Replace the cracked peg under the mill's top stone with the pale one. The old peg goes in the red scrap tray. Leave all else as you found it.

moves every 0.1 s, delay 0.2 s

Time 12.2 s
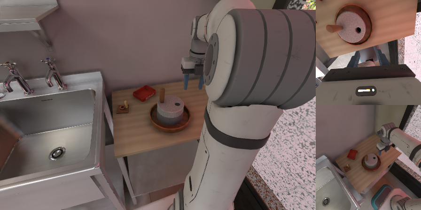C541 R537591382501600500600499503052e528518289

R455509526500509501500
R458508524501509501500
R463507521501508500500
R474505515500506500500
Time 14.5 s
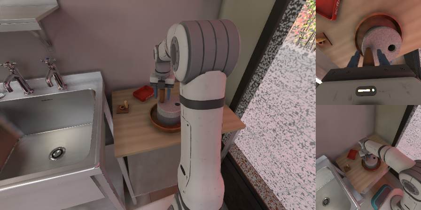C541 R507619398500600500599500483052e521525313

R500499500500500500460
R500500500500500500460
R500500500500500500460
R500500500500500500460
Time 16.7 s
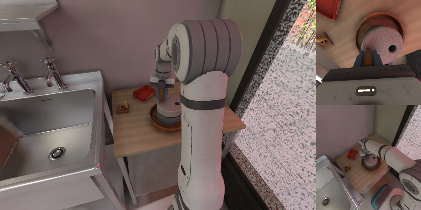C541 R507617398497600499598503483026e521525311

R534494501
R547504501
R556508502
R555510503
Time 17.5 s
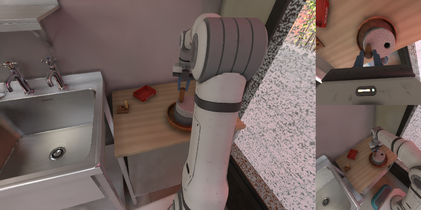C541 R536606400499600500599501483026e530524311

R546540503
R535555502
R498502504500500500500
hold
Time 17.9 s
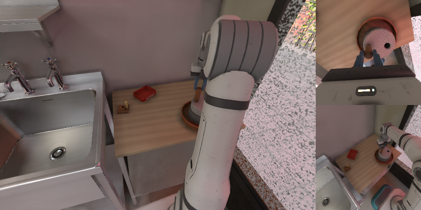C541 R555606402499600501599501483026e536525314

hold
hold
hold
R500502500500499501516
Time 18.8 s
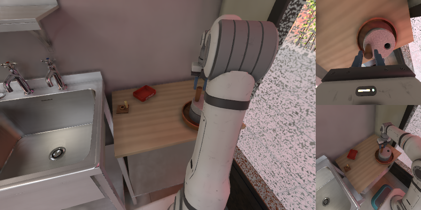C541 R554606402499600501599501483038e535525313

hold
R500502500500502500500
R500505499499504500500
R500510499499506500500
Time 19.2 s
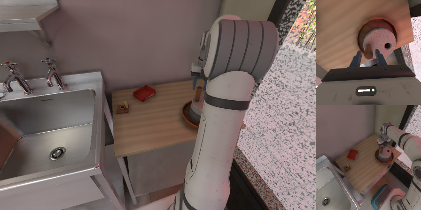C541 R554607401499600501599501483042e535525313

R499515499499506499500
R499523499
R499529499500501500500
R501527500
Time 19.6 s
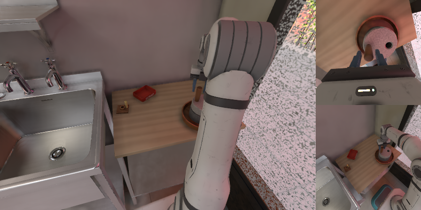C541 R554610401499600500597501476042e535526314

R501519500
R500509500
hold
hold
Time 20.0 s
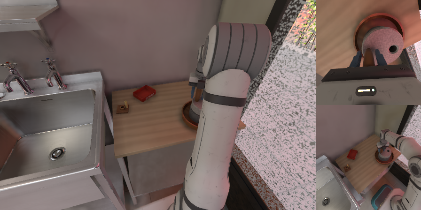C541 R554621401499600500597500475042e536527317

R500500500500500500460
R500500500500500500460
R500500500500500500460
R500499500500500500460
hold
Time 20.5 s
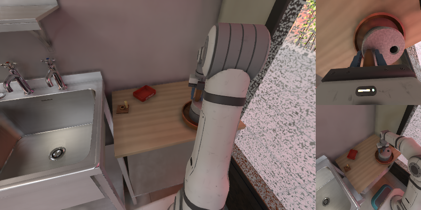C541 R554622401499600500597500475036e536527317

hold
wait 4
R494499499
R487499499500499500500
R478499498
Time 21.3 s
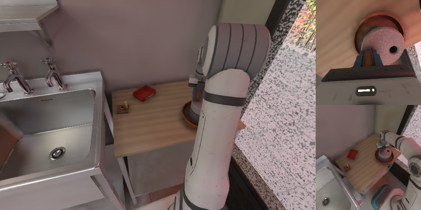C541 R554622401499600500597500475026e536527317

R472499498500498500500
R469499497
R469499497500498500500
R469499498
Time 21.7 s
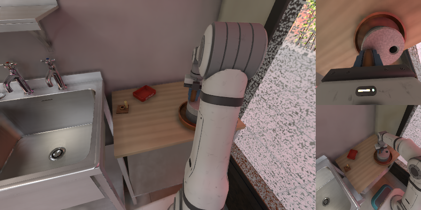C541 R546622400499600500597500477026e533526316

R470499498500498500500
R470499497
R470498497500498500500
R470498497500498500500
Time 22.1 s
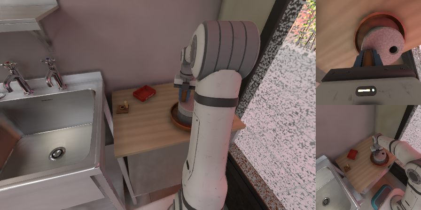C541 R534622400500600500598500479026e529526315

R470498498
R470498497500498500500
R470498497500498500500
R470498497500498500500
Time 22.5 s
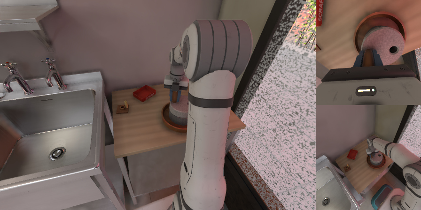C541 R522622399499600500598501482026e525525314

R472498498
R476498498500499500500
R483498499500499500500
R491498499
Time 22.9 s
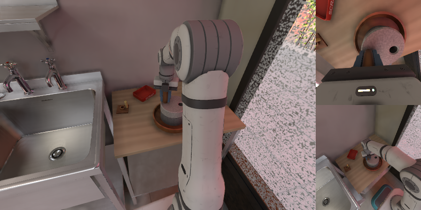C541 R510622398499600500599501484026e521525313

hold
hold
hold
hold
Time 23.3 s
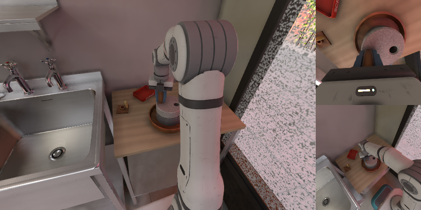C541 R506622397500600500599500485026e520525313

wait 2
R501494500
R502490500
R502483500
R502475500
R501470500
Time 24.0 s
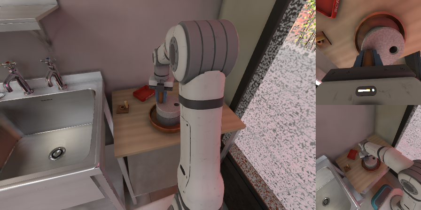C541 R506622397499600500599501485026e520525313

R501464499
R501468499
R501476499
R501487498
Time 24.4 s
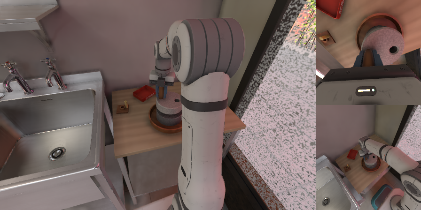C541 R506613397497600500599503484026e521524310

hold
hold
R501492499500499496500
R501492499499499495500
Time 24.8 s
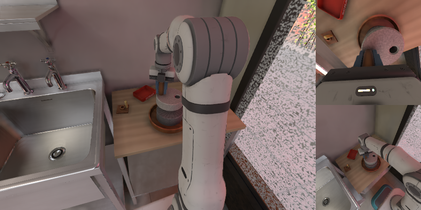C541 R506609397497600500599503485026e521523308

R501492499499500495500
hold
hold
hold
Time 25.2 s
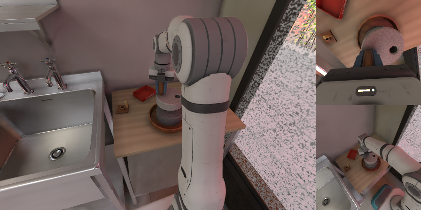C541 R506609397499600500599501485026e521524309

hold
R502492497499500496500
hold
R502492497
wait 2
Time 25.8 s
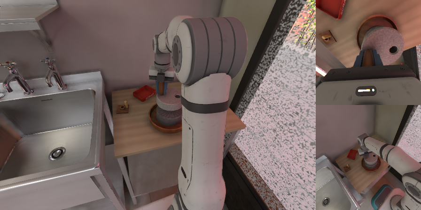C541 R506609397499600499599500485026e521524309

R507493499
R516494499
R530495500
R542496501
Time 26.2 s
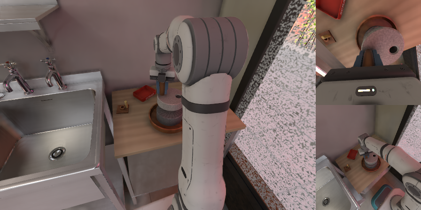C541 R508609397499600500599501485026e521524309

R550497502
R554497502
R555497502
R555497502
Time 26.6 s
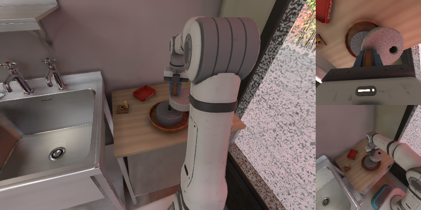C541 R526611398499600500599501485026e526524309

R555498502
R553501502
R544510501
R531521501
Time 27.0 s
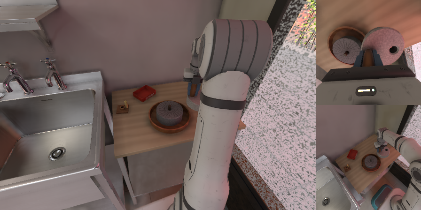C541 R549614400499600500599501485026e533525312

R516531500
R506533499
R500525498
R499512498
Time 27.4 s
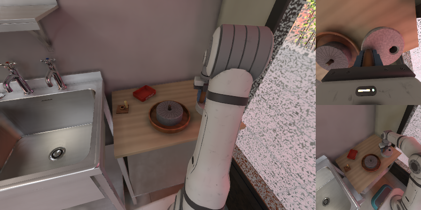C541 R560627401499600500599501485026e538528318

R499500499
hold
hold
hold
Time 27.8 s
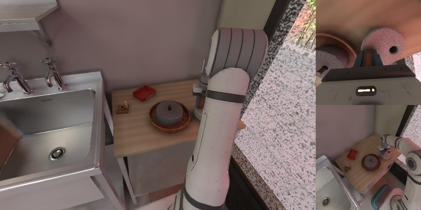C541 R560635401499600500599500485026e539530322

R501492498
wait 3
R500496499
R500499499
R500501499
R501500499
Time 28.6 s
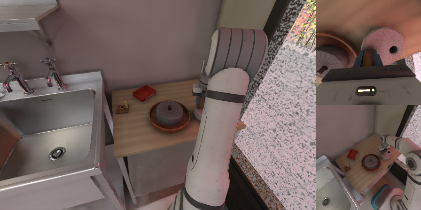C541 R560635401500600500599500485026e539531322

R501499498
R501505498500500500523
hold
hold
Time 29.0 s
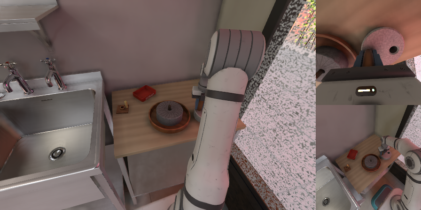C541 R560639401499600500599501485026e540532324

hold
hold
hold
hold
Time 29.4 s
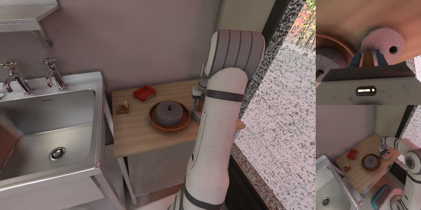C541 R560639401500600500599500485049e540532325

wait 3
R499500500
R499500501
hold
hold
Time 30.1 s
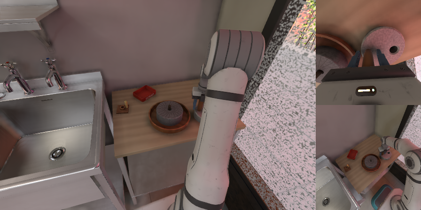C541 R560640401499600500599501485049e540532325

hold
R500494500
R500487500
R500474500
R500464500
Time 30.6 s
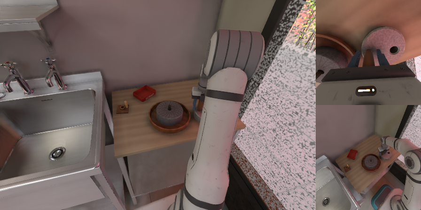C541 R560639401499600500599501485049e540532324

R499457500
R496457499500500500490
R487468498500498500500
R476482496500496500500
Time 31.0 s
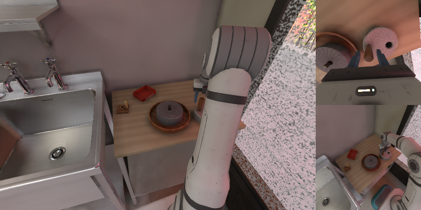C541 R560625401499600500599501485049e538528319

R463495495500495500500
R455503494500494500500
R450507493500493500500
R450507493500493500500
